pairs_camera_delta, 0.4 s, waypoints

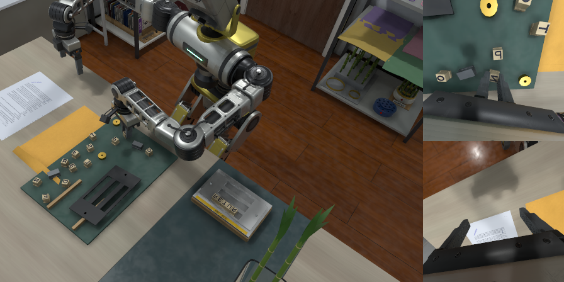R -525 -294 1398, -12 63 77, 68 62 -40, 110. L -301 -32 1331, -12 63 77, -61 -66 44, 17. Base. Camera 1075, 13 -63 -77

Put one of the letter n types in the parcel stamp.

L: position x=+33 y=-12 z=-49 rotation rx=-1.1 ry=+3.0 rz=+3.8 grip=-4 | base forward=+0 left=+0 turn_left=+0.0
